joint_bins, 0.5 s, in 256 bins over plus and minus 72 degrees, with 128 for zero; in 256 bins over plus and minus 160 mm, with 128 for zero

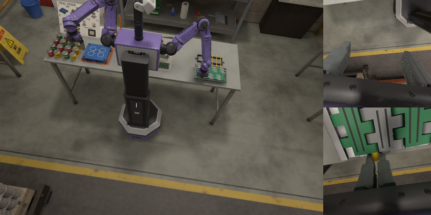R joints 143 39 -71 125 80 -29 42, 95 -559 49, 0 0 -100, 0 -100 0, 10. L joints 148 -8 -123 136 48 -84 53, -7 472 356, 0 0 -100, -29 -96 0, 94. Torso joints 830. Base. Camera -1134 -247 1525, 51 0 -86, 13 -99 7

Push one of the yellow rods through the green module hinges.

128 128 128 128 128 128 128 67 128 128 128 128 128 128 128 255 128 128 128 128
